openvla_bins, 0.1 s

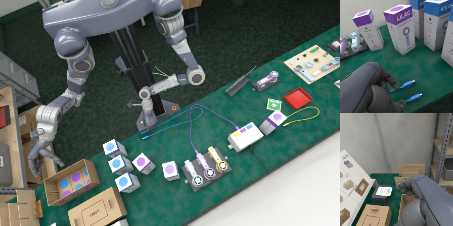R -509 237 756, 34 88 32, -92 38 -6, 93, tips 15 -7 124, 21 101 125, 3 100 125, -13 101 122, -27 98 106. L -150 94 1144, -22 56 80, -43 -79 43, 12, tips 15 -27 125, 15 -65 125, 6 -43 74, -10 -40 66, -21 -39 60. Base. Camera 1111, -12 -43 -90

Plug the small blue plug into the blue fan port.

128 128 128 128 128 128 247 128 128 128 128 128 128 128 128 128 128 128 128 128 128 128 125 131 132 127 128 128 31 128 128 128 128 128 128 128 128 128 128 128 128 128 128 128 128 128 128
